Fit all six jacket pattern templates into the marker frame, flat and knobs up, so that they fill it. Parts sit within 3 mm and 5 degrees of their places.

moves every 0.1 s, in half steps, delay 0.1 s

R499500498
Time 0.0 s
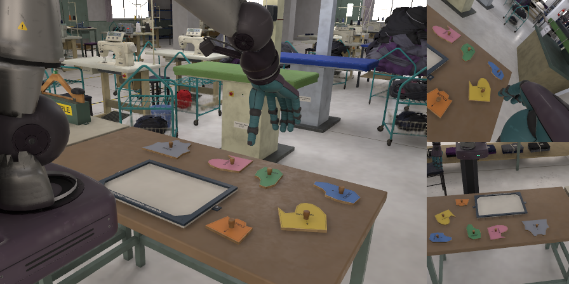C520 R525556430500600500556500583096t515488623i521606624m504606625r487607622l472604602e440456391

B504502500
B514507500
B528513499
B540519499
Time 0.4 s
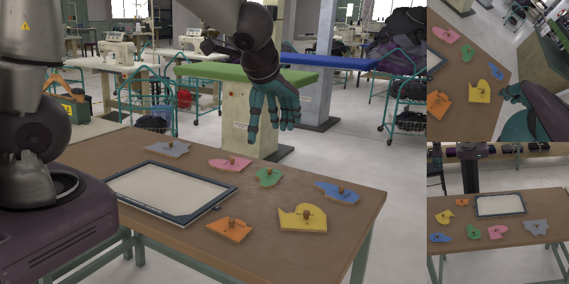C520 R525556433500600500557500582096t515488623i521606624m504606625r487607622l472604602e441456393

B548523499
B552525499
B551525499
B546523499
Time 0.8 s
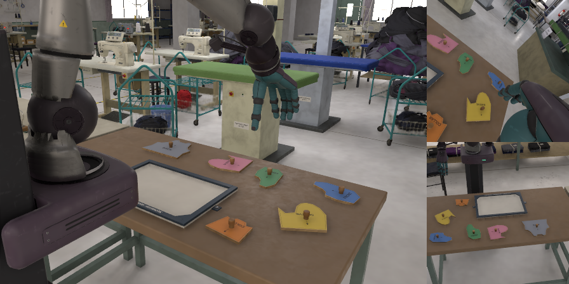C520 R529556457500600500557500582096t515488623i521606624m504606625r487607622l472604602e444456415

B538519499
B527513499
B513506499
hold
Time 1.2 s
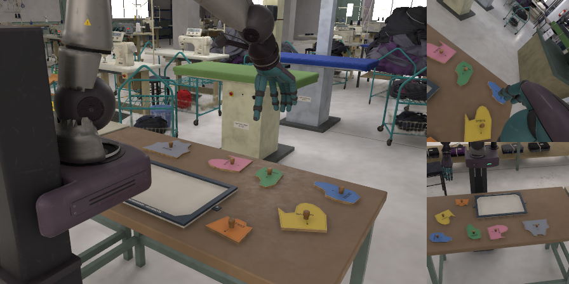C520 R532556473500600499557501582096t515488623i521606624m504606625r487607622l472604602e447456433

hold
hold
hold
hold
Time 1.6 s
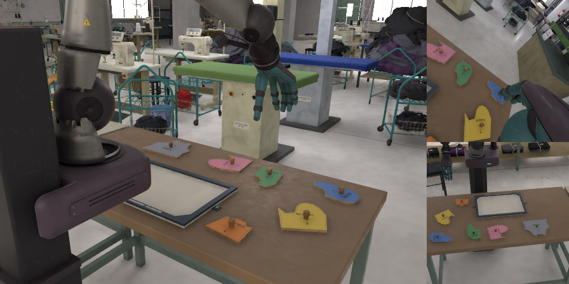C520 R532556472500600500557500582096t515488623i521606624m504606625r487607622l472604602e447456434

hold
hold
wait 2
Ri501500500r500487501l500497502
Ri502500500m501500500r500460494l502476507
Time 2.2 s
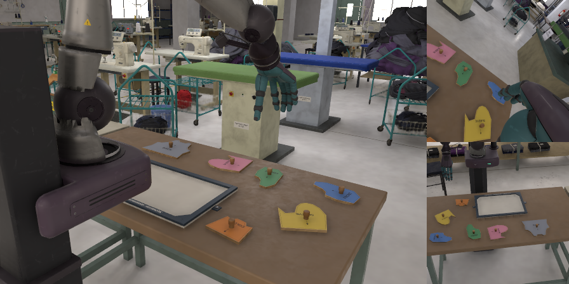C520 R532556472500600500557500582096t515488623i521606624m504606625r487607622l472604602e447456434

Ri502500500m502500500r502440468l506444494
Rm502500500r503451451l507441464
Rr502478455l504465454
Rr501496477l501493469
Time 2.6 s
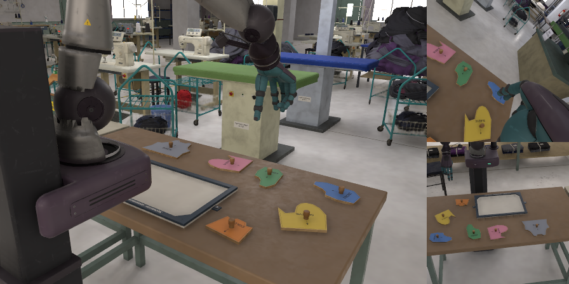C520 R532556472500600500557500582096t515488623i523605624m506606625r489544590l478546594e447456434

Rl500501487
Rt500502501i500497501m500498500r500501497
R507512500t500512501i500485501m500488500
R516530501500502500500t500511501m500488500
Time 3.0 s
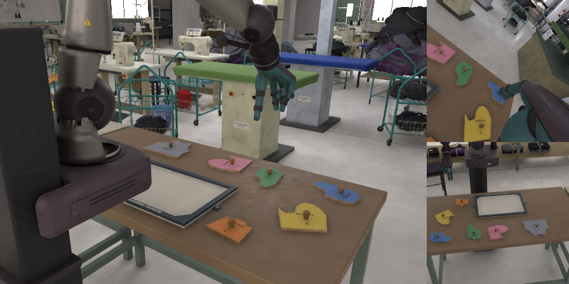C520 R532556472500600500557500582096t515488623i523605625m506606625r490540567l478539561e447456434

R532556504500504500500t500513500i501489500m500488500
R545578505500508500500t500512500i501490500m500488500
R556596507500512500500t500513500i500489500m500488500
R562608508500516500500t500514500i500490500m500488500
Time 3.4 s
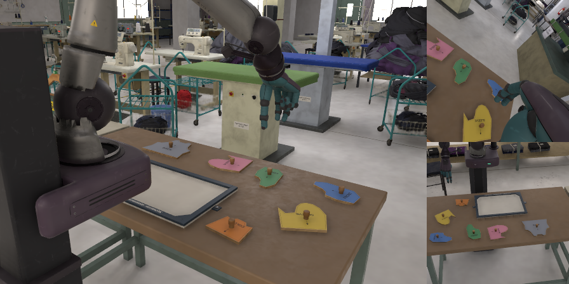C520 R536564473500600500559500581069t515505624i524587626m506589625r490541566l478539560e455458438

R565614509500518500500t500511500i500489500m500488500
R565618509502518499500t500509500i500495500m500493500
R565618509501518497500t500502500i500495500m500495500
R566618508501520497500t500502500m500497500
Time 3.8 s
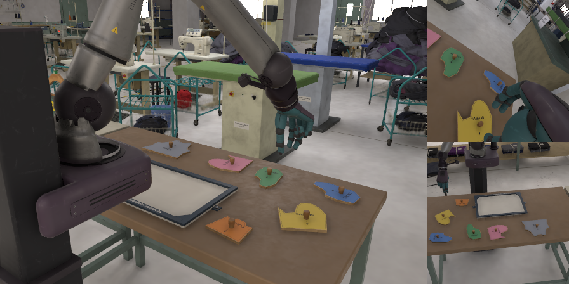C520 R546580475499600500565501576042t515518624i524575626m506576625r490540566l478539560e474465443

R563618507499520498500t500504499i500496499m500497499l500500499e604580513
R559620508500518500500t499500500i500499500m500499500e599586517
R549616507502516499500t500505499i499497499m500497499e586588523
R541610506501512497500t500500501i500501500m500500501e574586529
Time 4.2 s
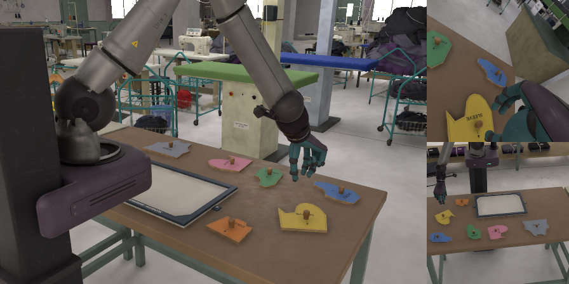C520 R558603477499600500573501568034t515522624i524570625m506572625r490541566l478539559e492478445

R527592503501508497500
R516572501m500501500
R507546500t500499500
hold
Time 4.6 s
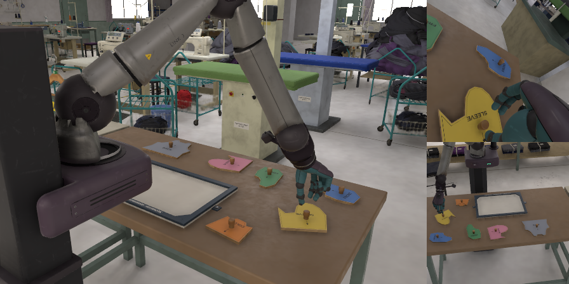C520 R564620478499600500577500564034t515522625i524571625m506571626r490541566l478539559e502491450

hold
hold
hold
hold
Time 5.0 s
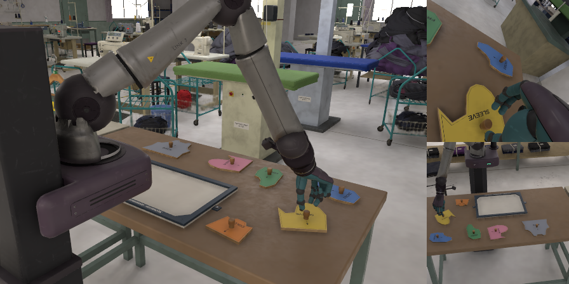C520 R564623478500600500577500563035t515522625i524571625m506571625r490541566l478539559e504493452

hold
R496498498
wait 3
R499506498t500506499i500496500m500496500
R499518498
R499530498t500505500i500496500m500496500
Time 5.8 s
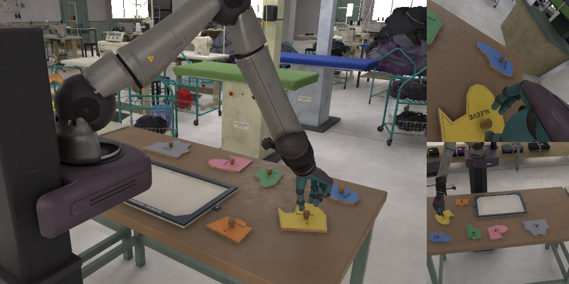C520 R564623478500600500577500563032t515523624i524570625m506570625r490541566l478539559e504493452

R497534499t500503500i500496500m500496500
R497528499t500503500i500496500m500496500
R497520499t500503500i500495500m500496500
Rt500503500i500495500m500496500
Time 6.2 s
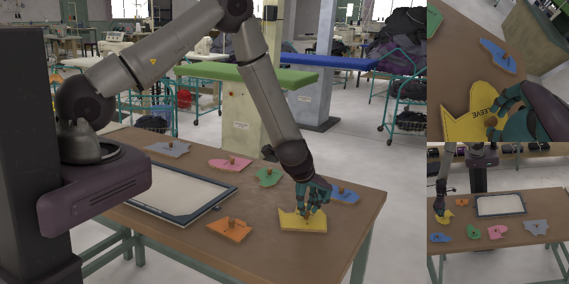C520 R564628477500600500577500563021t515529624i524565625m506565625r490541566l478539559e505498454

Rt500503500i500495500m500496500
Rt500501500i500495500m500496500
Rt500498500i500495500m500496500
Ri499500500m500496500
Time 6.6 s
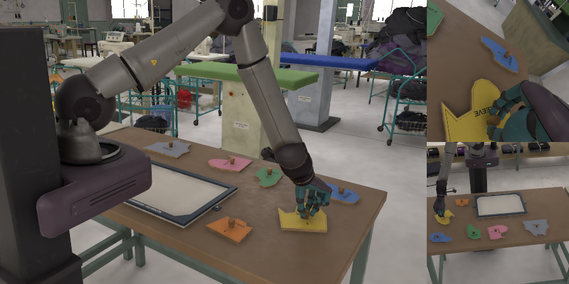C520 R564629478500600500577500563013t515531624i524559626m506560625r490541566l478539559e506499455

Ri500501500m500495500
Rt500501500i500499500m501500500
Rt501507499i500495499m500498499
Rt501511497i499493498m500497498r500500497l501501497
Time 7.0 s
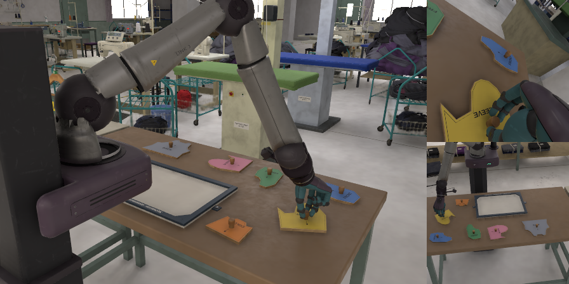C520 R564629478500600500577500563014t515529624i524559626m506556626r490541566l478539559e506499455

Rt501509498i499495498
Rt501510497i499495498m500496498r500500497
Rt501511497i498494498m499495498r500500497l501501498
Rl501501498
Rr500500497l500500498
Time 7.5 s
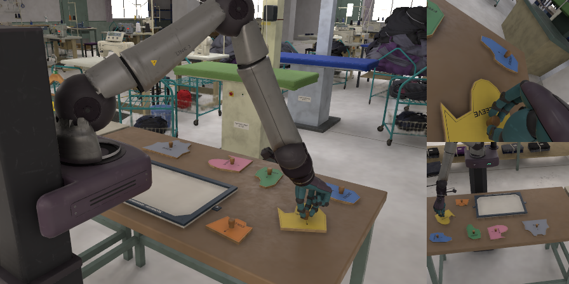C520 R564629478500600500577500563010t515531624i524557625m506556625r490541561l479540555e506499455

Ri499494498l500500498
Rr500501497l500500498
hold
Rt501511497r500501498l500501498
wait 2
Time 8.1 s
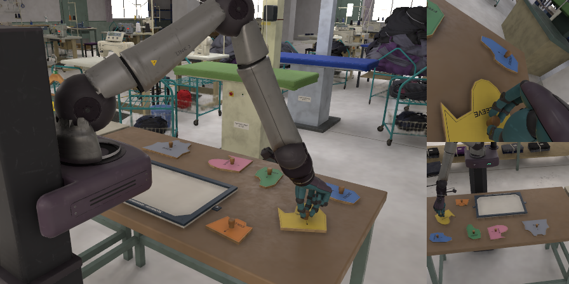C520 R564629478500600500577500563010t515531624i524556625m505556625r490541557l479541552e506499455

Rr500501499l501499501
hold
hold
Rl501499501
hold
Rl501499501
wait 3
R499478498
R497456499e487466475
R486432505500494500500
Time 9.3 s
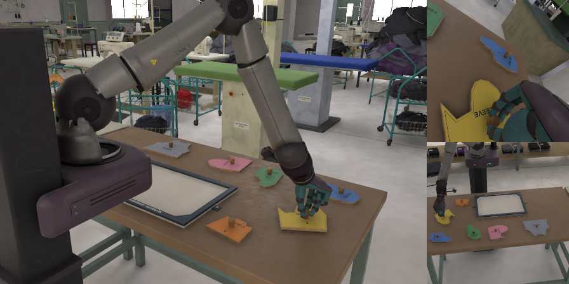C520 R564628477500600500577500563010t515531624i524557626m505556625r490542557l479539553e506498455

R472422512500484500500
R454438525500466500500
R440464532500450500500
R431486538500438500500
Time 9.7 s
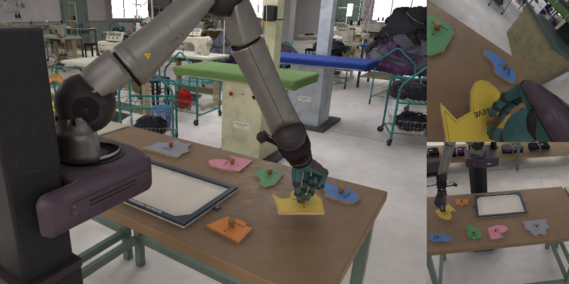C520 R560618479500600500572500569010t515531624i524557626m505556625r490542557l479539553e501489449

R431496538500432500500
R430498536501430502500
R432498535501430502500
R432498535501430502500
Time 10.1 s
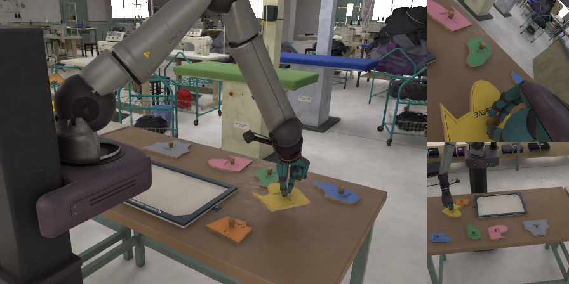C520 R548616487501600500537500593010t515531624i524557626m505556625r490542557l479539553e500487449

R433500537500430500500
R433500537500430500500
R433500537500430500500
R432498535499430503500
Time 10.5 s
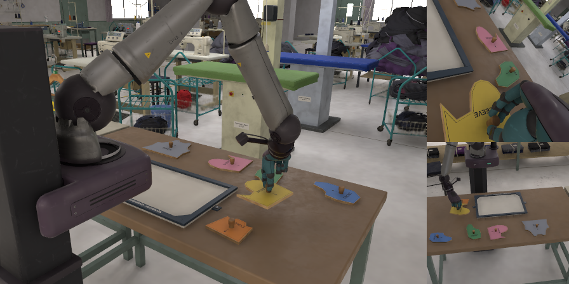C520 R538616492501600500502500600010t515531624i524557626m505556625r490542557l479539553e499488452

R435498536499430503500
R435498536501430502500e491512543
R435498536500430500500
R432498535500430500500
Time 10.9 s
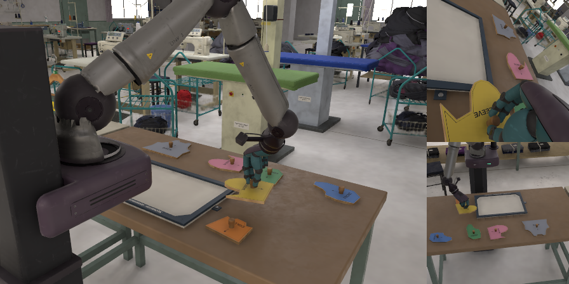C520 R526616499500600500457500590010t515531624i524557626m505556625r490542557l479539553e498490457

R433498537500430500500
R433498537500430500500
R433498537500430500500
R432498535500430500500
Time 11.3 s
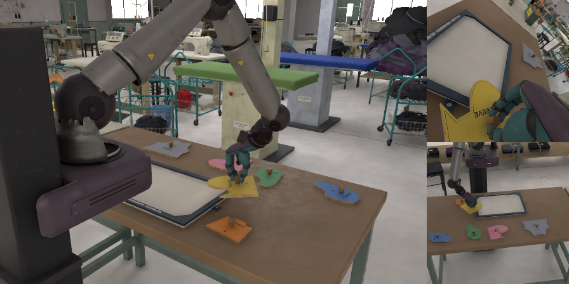C520 R515616505501600500425500566010t515531624i524557626m505556625r490542557l479539553e496491465

R433498537500430500500e473516553
R435498536498430501500e470516555
R435498536498430501500e468518556
R433498537498430501500e466516553
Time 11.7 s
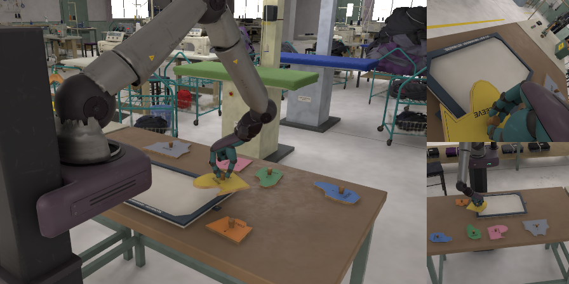C520 R504616512500600500405500530010t515531624i524557626m505556625r490542557l479539553e492493473

R433502537500432500500e466518553
R433514537500442500500e468524552
R438528533500452500500e474530550
R455540524501470502500e487536541
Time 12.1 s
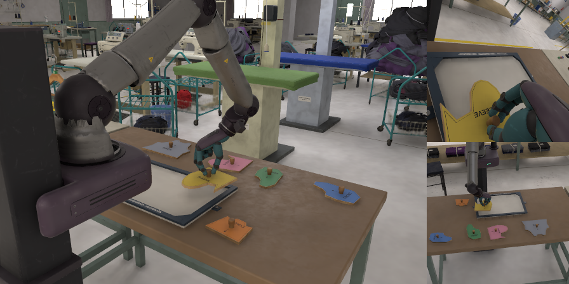C520 R493617518500600500400500493010t515531624i524557626m505556625r490542557l479539553e486496481

R474544511
R491532501
hold
hold
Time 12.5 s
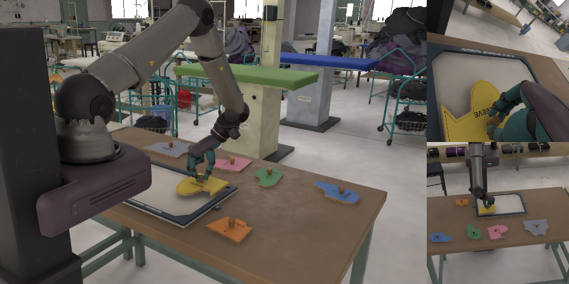C520 R488624521499600500401499483010t515531624i524557626m505556625r490542557l479539553e485501487

R499500498
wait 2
R499500498497500499500
R499504498496500501500
R499506498494500502500
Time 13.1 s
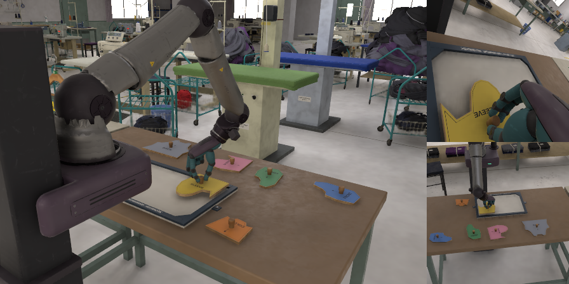C520 R488624521499600500401499484010t515531624i524557626m505556625r490542557l479539553e485502487

R499510498
R502510499
R506510498
R507508500
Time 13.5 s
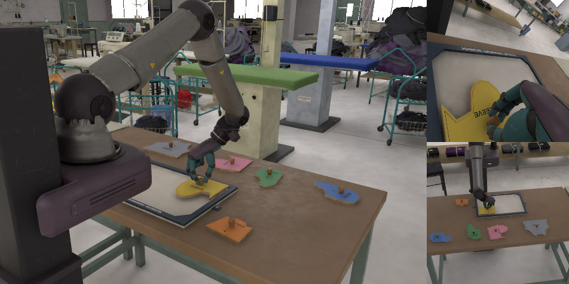C520 R488626521499600497401498484010t515531624i524557626m505556625r490542557l479539553e485504488

R507508500
R504508499
hold
hold
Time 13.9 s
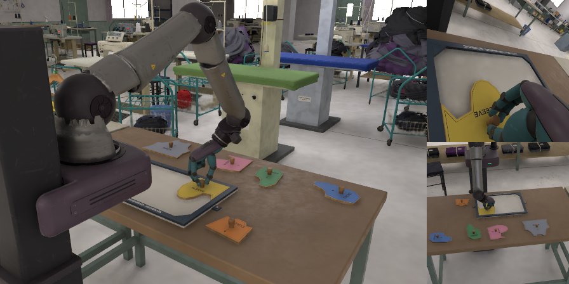C520 R489628521499600497401498484010t515532624i524557626m505556625r490542557l479539553e486506489

hold
Rt500506499i499496499m500497499l500499501
R499498498t500501500i500499500m500499500l500500501
Rt500498500i500502500m500502500l500501500
R499496498t500496500i500503500m500504500l500501500
Rt500492500i500511500m500511500r500499501l500500501
R501492497t500490500i499514499m500514500r500499504
R501478497t500495500i500510499l500500502
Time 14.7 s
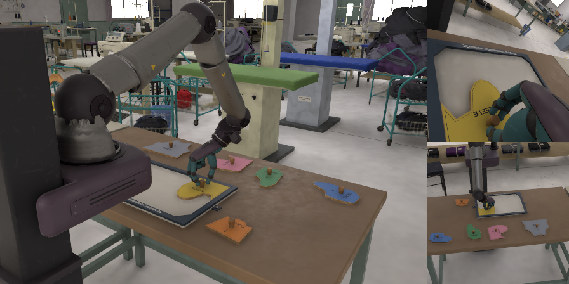C520 R489628521499600497401498484020t515527624i524562626m505561625r490542557l479539553e486506489

R503462501500502500500i500504500m501504500r500499507
R510444518500510500500m501501500l500500502
R519438538500522500500i500499500r500499504
R529454556500540500500l500500502
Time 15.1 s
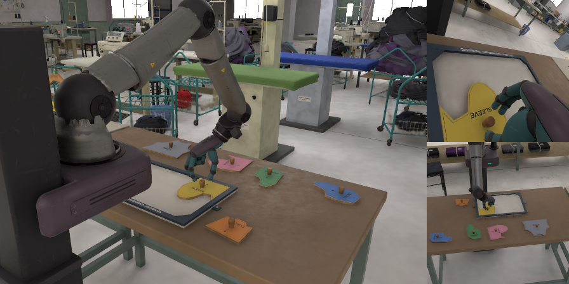C520 R490623522499600497401498485035t515522624i524572626m506571625r491540564l478539556e485502487

R532474563502556499500
R533492565502566499500l501500502e510510498
R533496565502570499500r500500501
R534498564502570499500l500500502
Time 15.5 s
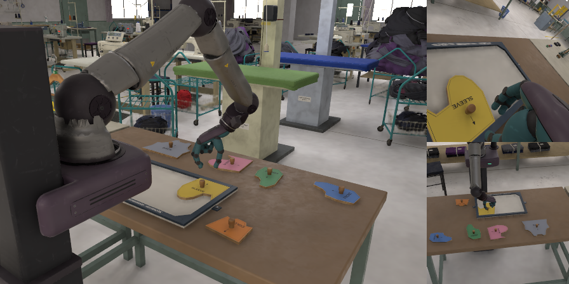C520 R495617532499600498401499513034t515522624i524571625m506572625r491540565l478539558e486502486

R534498564502572499500l500500501
R534498564502572499500
R533498565502572499500
R533498565502572499500
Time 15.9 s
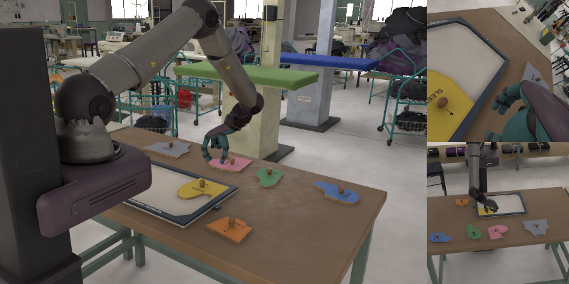C520 R500617543498600498414499552034t515522624i524571625m506572625r491540566l479539559e488503485

R533498565503572498500e487498509
R533498565502572496500
R533498565501572497500
R533498565501572497500
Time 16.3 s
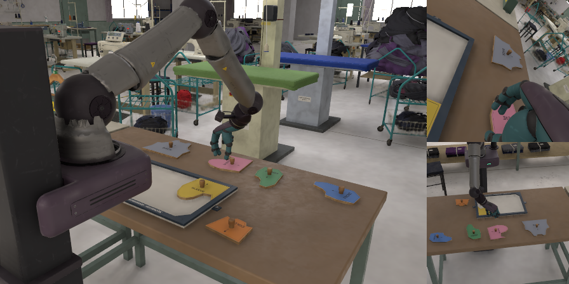C520 R506617554498600499443500582034t515522624i524571625m506572625r491540566l479539559e486503486

R533500565501572497500
R533506569501568497500
R533512572501560497500
R528524558501540497500
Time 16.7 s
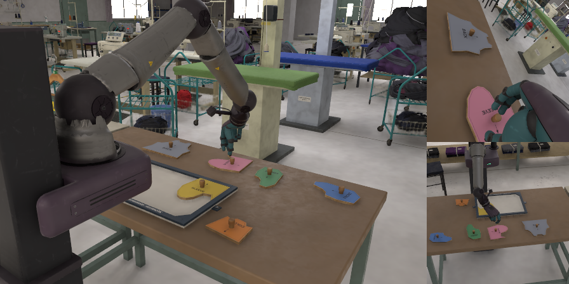C520 R512617565499600499481501598034t515522624i524571625m506572625r491540566l479539559e482503490

R517532539502522499500
R510526518
hold
hold
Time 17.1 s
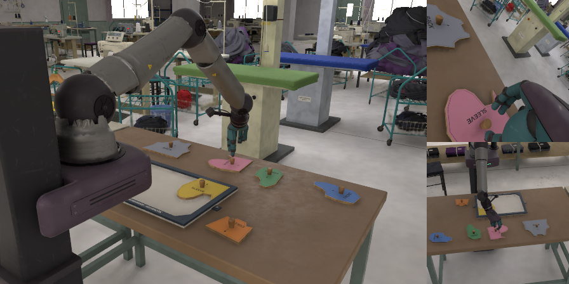C520 R516621573499600499498501600034t515522624i524571625m506572625r491540566l479539559e480510495

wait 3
R501500497
hold
hold
R501498497
hold
R501498497
hold
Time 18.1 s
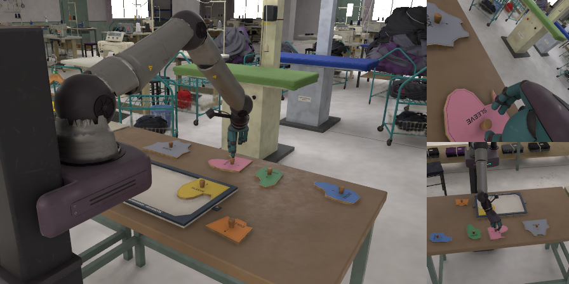C520 R516622574500600500499500600034t515522624i524571625m506572625r491540566l479539559e480511495

R501500497t500505500i500495500m500495500
R501508497
R499520496i500495500m500495500
R499530496t500504500i500495500m500495500
R499536496t500504500i500495500m500495500
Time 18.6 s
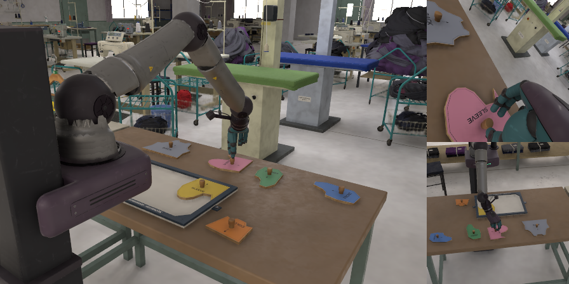C520 R516624574499600500499500600024t515527624i524566625m506566625r491540566l479539559e480511496

R501530497t500504500i500495500m500495500
R501520497t500504500i500495500m500495500
Rt500504500i500495500m500495500e497512507
Rt500499500i500494500m500495500
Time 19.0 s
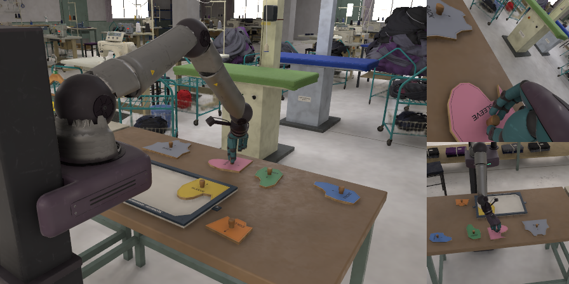C520 R516629574499600500499500600013t515531624i524559626m506559625r491540566l479539559e482515496

Rt500501499i499498499m500499499
Rt500509497i499496498m500498498r500500499l500500499
Rt501516495i498495497m499496497r500500497l500500497
Rt502519494i498492497m499493497l501500497
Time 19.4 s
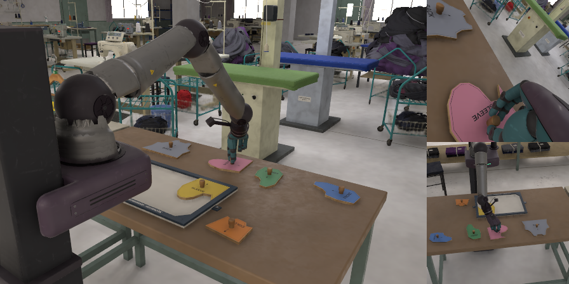C520 R516630574500600500499500600011t515532624i524558625m506558625r491540566l479539559e482516497

Rt502517495r500500497
Rt502516495r500500497l501501498
Rl500500498
Rr499500497l500500498
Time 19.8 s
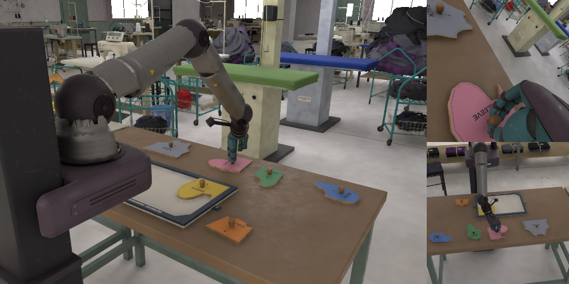C520 R516630574500600500499500600010t515534624i523558625m506558625r491540562l479540555e482516496

Rr499500497l500500498
hold
Rl501499501
Rl501499501
hold
Rl501499500
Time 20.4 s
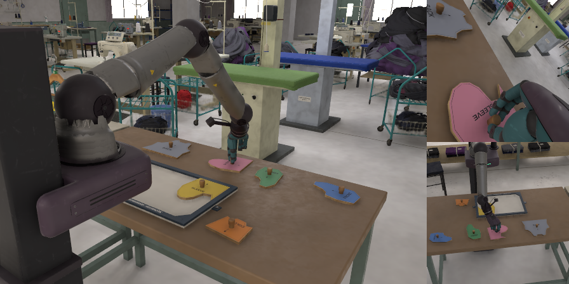C520 R516630574500600500499500600010t515534624i523558625m506558625r490540559l479538554e482516496

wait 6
R501476497
R498454497
R480428492501494497500
R457422484499484498500
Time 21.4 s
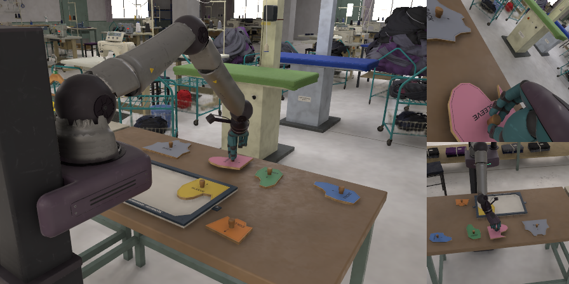C520 R516625573500600500499500600010t515534624i523558625m506558625r490540559l479538554e481513496

R429438474500464500500
R406466466500446500500
R392488460500432500500e497472485
R387496459500428500500e493480493
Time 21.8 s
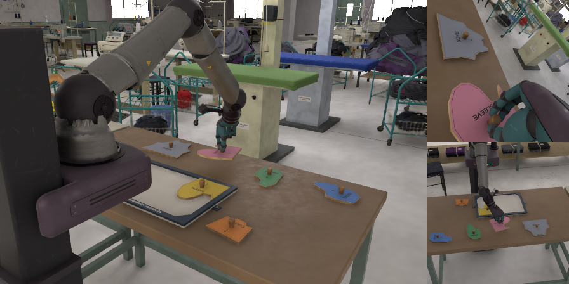C520 R504616569501600500477500597010t515534624i523558625m506558625r490540559l479538554e478503492

R387498459500426500500e490486500
R387498459499424503500e487490502
R387498459499424503500
R387498459499424503500
